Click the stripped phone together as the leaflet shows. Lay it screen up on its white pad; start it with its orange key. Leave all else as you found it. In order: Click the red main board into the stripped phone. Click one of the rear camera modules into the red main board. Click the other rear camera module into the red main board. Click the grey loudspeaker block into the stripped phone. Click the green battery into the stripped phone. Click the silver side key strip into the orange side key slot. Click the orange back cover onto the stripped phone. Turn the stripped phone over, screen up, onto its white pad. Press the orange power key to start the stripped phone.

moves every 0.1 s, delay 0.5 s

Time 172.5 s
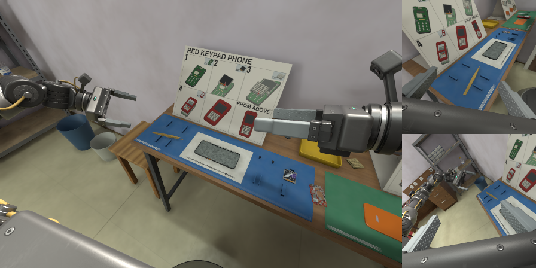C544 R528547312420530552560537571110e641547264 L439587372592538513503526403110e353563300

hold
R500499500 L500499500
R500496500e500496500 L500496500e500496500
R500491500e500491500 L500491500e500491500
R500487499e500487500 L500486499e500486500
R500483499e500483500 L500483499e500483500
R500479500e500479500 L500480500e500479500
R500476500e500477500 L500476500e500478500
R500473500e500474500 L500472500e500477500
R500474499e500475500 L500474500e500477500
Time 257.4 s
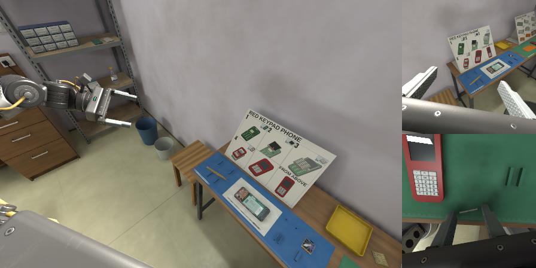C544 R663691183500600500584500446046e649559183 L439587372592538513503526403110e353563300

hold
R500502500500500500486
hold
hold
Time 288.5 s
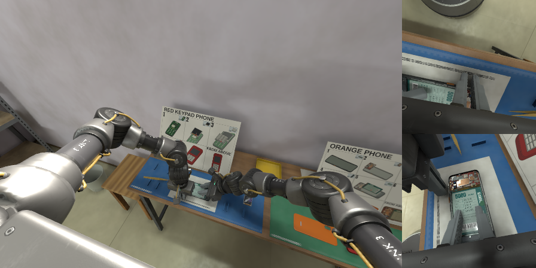C544 R497688349432570523533500595024e577598297 L477691342500600500405500532015e429584347

R502504499 L500497501
R502500499 L500493501500501500500
R502492499 L499488501500502500500
R504484499500502499540 L498485501499503500500e498486504
R509480497500505498540 L496483501499506501500
R516482494498507497540 L494484502498510501500
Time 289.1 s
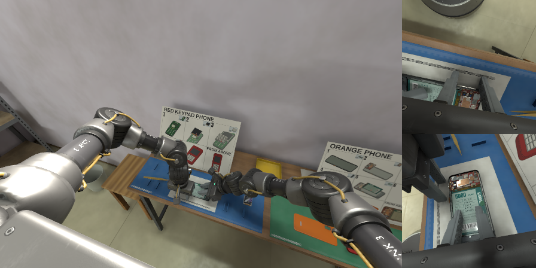C544 R497688349432570523533500595024e577598297 L477691342500600500405500532037e429584347

R525487491497511496540 L491487503497515501500
R532492490497514495540 L490490504497517502500
R536496487497516494500 L489492504497518502500
R539497487497517494500 L490492504497519502500
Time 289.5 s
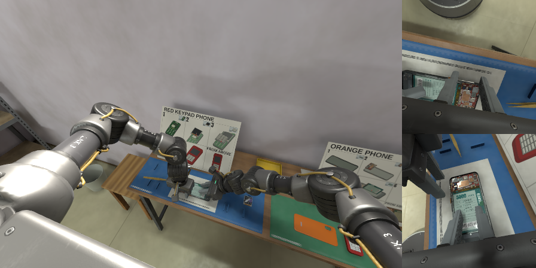C544 R499684348434571524535500594026e580595297 L476686342500600499407500536037e428581348

R540498486496518494500 L489492504497519503500
R539498486495518495500 L489493504497519503500
R538498487495518495500 L490493505498519503500e505488503
R538498487495518495500 L490493504498518503500e506488503
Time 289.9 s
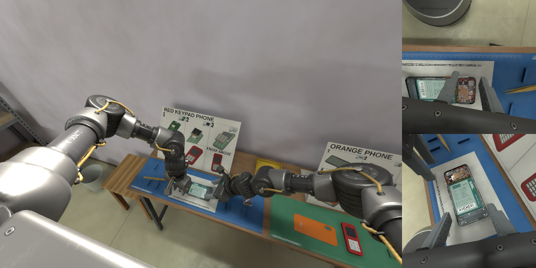C544 R510679344444576532550501586073e591589296 L473681343497600496417500555037e426575349

R537498487495518496500 L491492504498518503500
R537499487495518496500e516492493 L491493503498518503500
R537499487494518497500 L492493503498519504500
R536499488494518497500 L492493503499519504500e501500500
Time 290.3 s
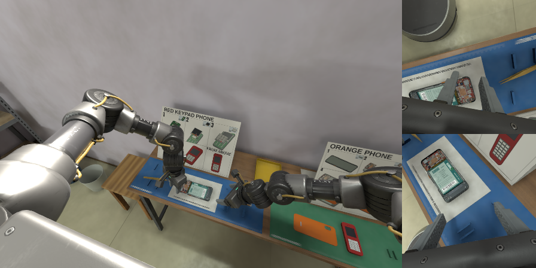C544 R527678338460582540572501570088e604586292 L468677345492599493436500577037e426571350

R535499488495518498500 L493492503499518504500
R535498488496518498500 L492493503499519504500
R534499488496519498500 L494493503499519504500
R534499488496519499500 L494493503500518504500
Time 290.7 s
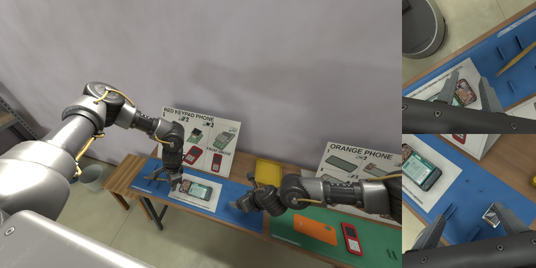C544 R543677332476587543588500548088e612583288 L464674347485599494459500591037e428566351

R533499489496519499500 L495493502500518503500
R531499489496519499500e509494495 L495494502500519503500
R529500490497519499500e508496495 L496493502501519504500
R530500490498519500500e509497492 L496493502501519504500
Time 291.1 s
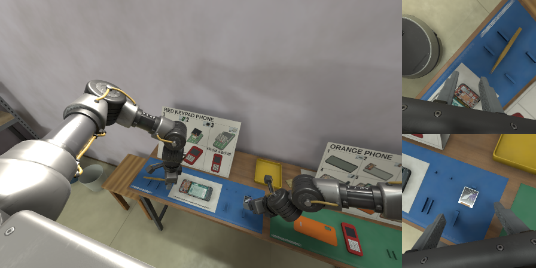C544 R558676326489591541597501523088e618581284 L461671348478598497486500599037e429565352

R529501490498519500500 L498494501501519504500
R527500490499519500500 L499494501501518504500
R525501490500519500500 L499494501501518504500
R524501491500519499500 L499494501502519503500e510491501
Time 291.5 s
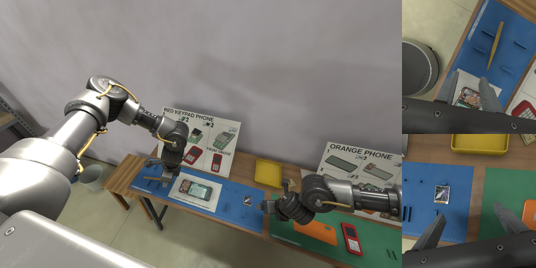C544 R571676322501593537600501495088e623579280 L459668349474596504514500599037e431562352

R523501492500519499500 L501494500502519503500e509493501
R521500493501519499500 L501494500502519503500e508496500
R520501493502519498500 L502495500502519503500e508497500
R520501493502519498500 L503495500502518503500
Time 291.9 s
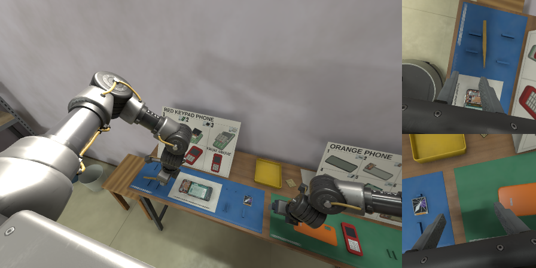C544 R584676317512593534593501464088e628579276 L458665350470594514543500590037e436559353

R518501494502519498500 L504494499503518503500
R517502494502519497500 L504495499503518502500
R515502495502519496500 L505495499503519502500
R513502495502519496500e488500513 L505495499503519502500
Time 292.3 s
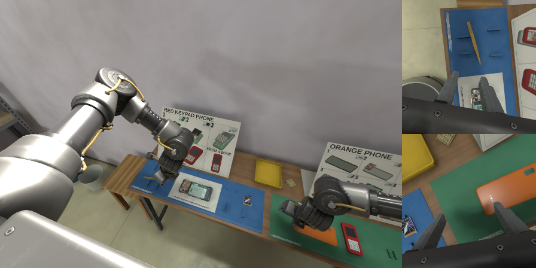C544 R593676314521593530581500442088e629579274 L458663350472593524564500577037e439557353

R512502495502518496500e483492520 L506496499503518502500
R512502496502518495500e480490523 L507496498504518501500
R511502496502518495500e477490524 L508496498504519501500
R511502496502519494500e477495521 L509495498504519501500
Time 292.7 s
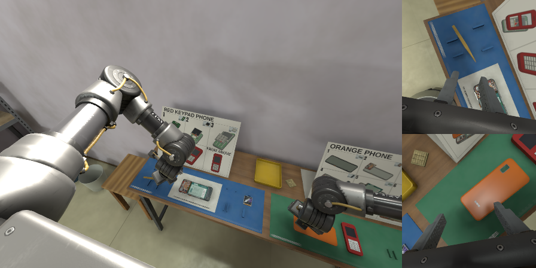C544 R601677311532591526562500421088e628581275 L460661350476591535583500556037e442556353

R510502497502519493500e475498520 L510495497503519501500
R509503497501518493500e476501517 L510496497503518501500
R508503497501518493500e475500517 L511497497504519500500
R507503497500518493500e475502515 L511497497504519500500
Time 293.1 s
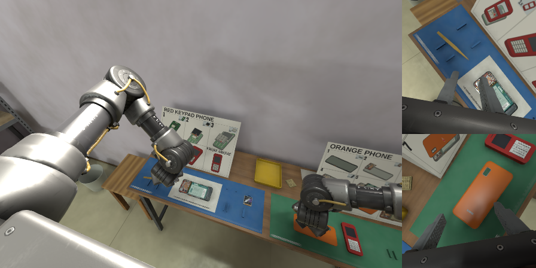C544 R606678309544588518539500408088e622579281 L463659349486588545595499531037e445556352

R506502497500518493500e473502515 L512496496504519499500
R506503497500518493500e474505512 L513496496504518499500
R506503498499517492500e475508509 L514497495503518499500e464514501
R506503497498517493500e476509509 L515497494503518499500e438526497
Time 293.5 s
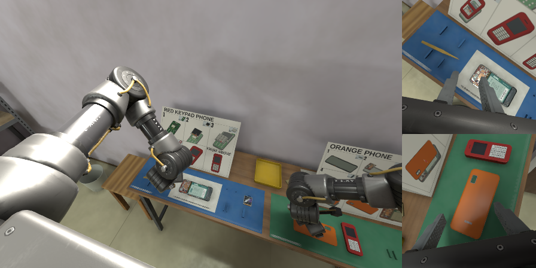C544 R610679307555583507512500401088e612578290 L467657348498586552600500504037e447556352

R504502498498515494500e479509506 L513497495503518498500e424532489
R502501499499512495500e484509503 L511497496503516498500e424531483
R502501498499509496500 L512497496503516498500e427529475
R502500499499506497500 L514495496503516498500e434528471
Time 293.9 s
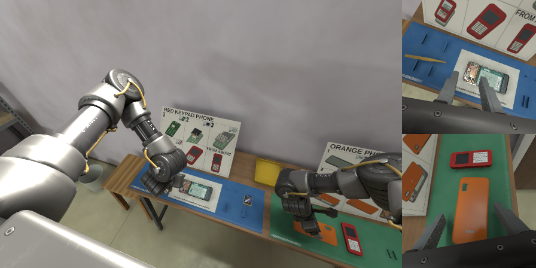C544 R613681306563577491485500401088e601579296 L473655346513582555597500476037e443558353

R502502499500504498500 L515494495503516497500e446526470
L517493495503517496500
L518494496503519496500
L518494496503520496500
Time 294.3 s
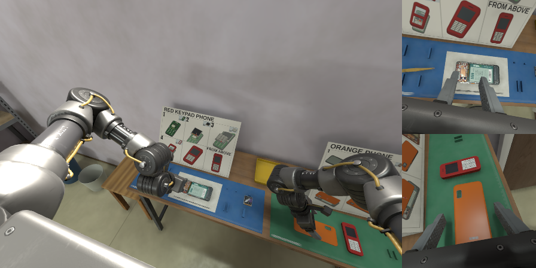C544 R615681305566571475465500406088e593583298 L478655344528580553588500453037e417569349

L519495495502520496500
L519496495502519495500
L518497495502519496500
L516497495502517496500
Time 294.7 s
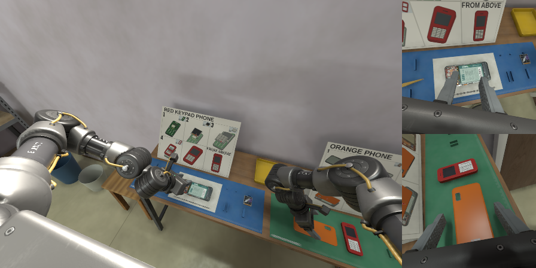C544 R615682305566569472461501408088e590585299 L484653343542577548575501434037e396579339

L513497496501514497500
L509498496500510498500
L506499497500506499500
L503500498500503499500
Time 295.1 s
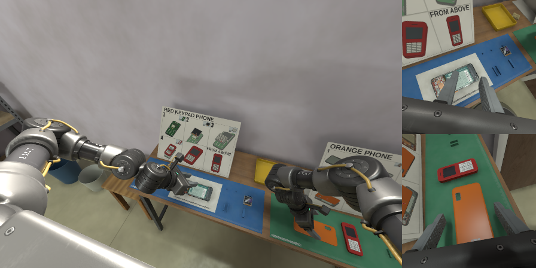C544 R615682305567569472461501408088e590585299 L491652341557573537553500415037e389582334

hold
hold
hold
hold
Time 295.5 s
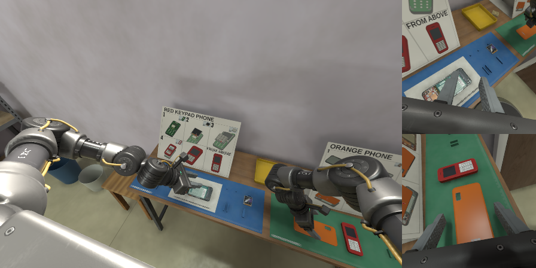C544 R615682305567569472461501408088e590585299 L496651339566571526537500407037e389582334

L500499499
hold
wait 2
R502503499
R504507499
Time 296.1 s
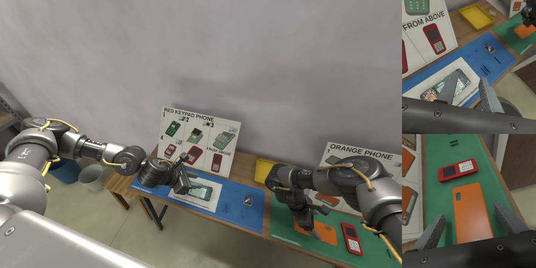C544 R615682305567569472461501408088e590585299 L496651339567570525535500406037e389582334

R505513499
R506516499499499500500
R505515499
R503512499
R501508499
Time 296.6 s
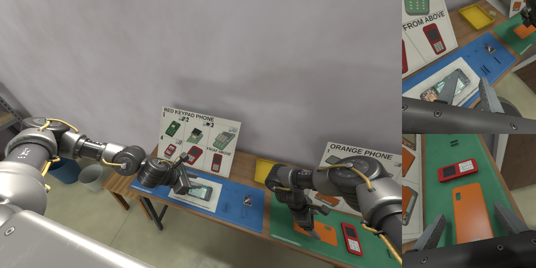C544 R616682305567569472461501408088e590585298 L496651339567570525535500406037e389582334

R501504500
R500502500
hold
hold
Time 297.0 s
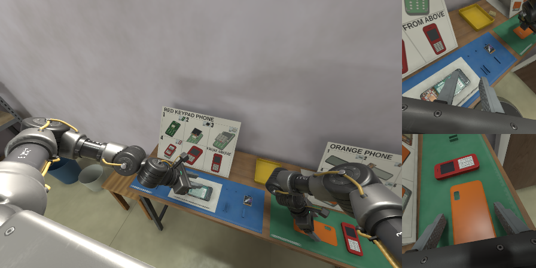C544 R618688305567569472462499408088e588591297 L496651339567570525535500406037e389582334

R500501500500500500495
hold
hold
R500501500500500501495
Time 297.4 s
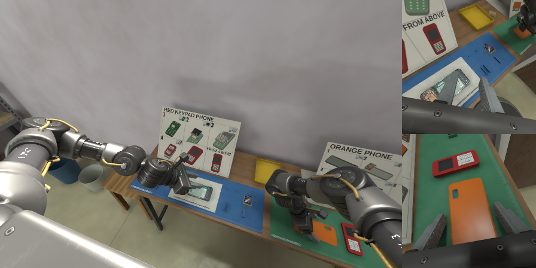C544 R618690305567569472462500408088e587593296 L496651339567570525535500406037e389582334

hold
R501501499500500500495
R501501499500500500500
R500501499500500500495
R500501500
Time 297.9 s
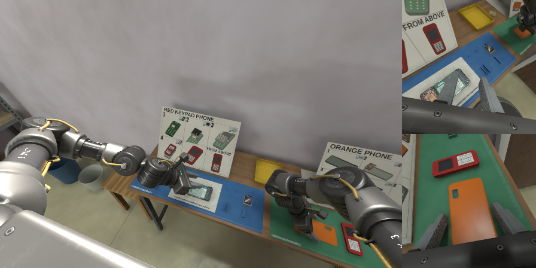C544 R618690305567569472461500408083e587593296 L496651339567570525535500406037e389582334

hold
hold
hold
R500498500 L494501499
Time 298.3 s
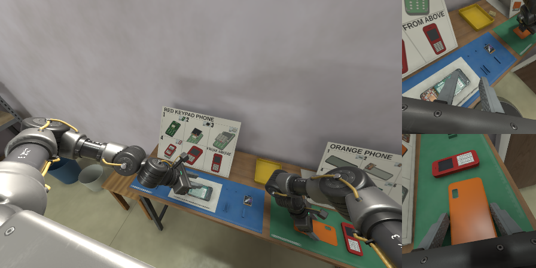C544 R618690305567569472461500408075e587593296 L496651339567570525535500406037e389582334

R500493500 L485503499500499500500
R499486500500499501500 L473508498500498500500
R497481499500498501500 L463513498500497500500e472497479
R493479499501496502500 L455519497500496500500
R488479499501492503500 L453524498500496500500
R483481498501488505500e508473507 L456527498500497500500
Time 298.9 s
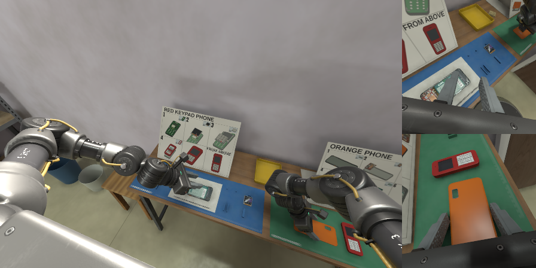C544 R618690305567569472461500408075e587592296 L496651338567570525535500406037e388582334

R478484497501486506500e501471509 L464526498501497500500
R476486497501484507500e500475507 L475520498
R474487497500483507500 L484514499500499500500
R474488497500482507500 L493507500
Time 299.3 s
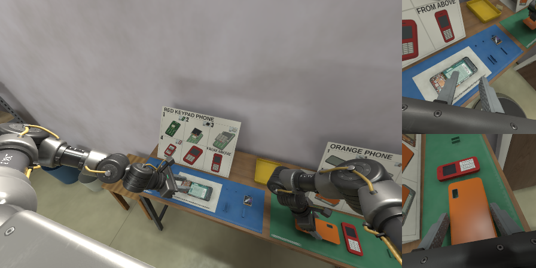C544 R617683305567570475465500406075e592585298 L481656338565570528539500408037e377581325

R474489498500482507500
R474488499499483507500 L500500500
R474489498499483507500
R474489499499482506500
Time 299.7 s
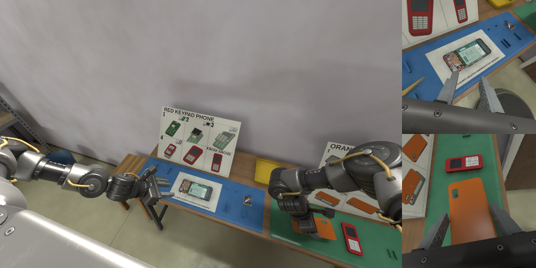C544 R608676304564576490485500401075e595574301 L466666337564570531543500410037e368581316

R473489499498482506500
R474490500498482506500
R474490500498482505500
R474491500497482505500e494489503
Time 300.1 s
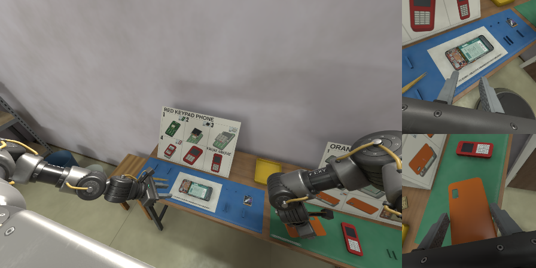C544 R596671303557582506511500401075e595568302 L464668337564570531543500410037e367582315

R474492501497482504500e492489504
R474493502498481504500
R473493502498481504500
R474493503498481503500
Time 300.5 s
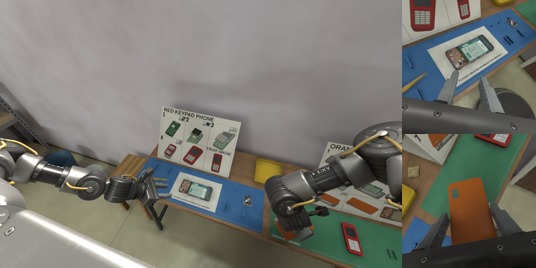C544 R585666303546587518537500407075e594563303 L464668337564570531543500410037e368582315

R475495503498482502500
R474496504498482502500
R474497505498481501500
R475498506499481501500
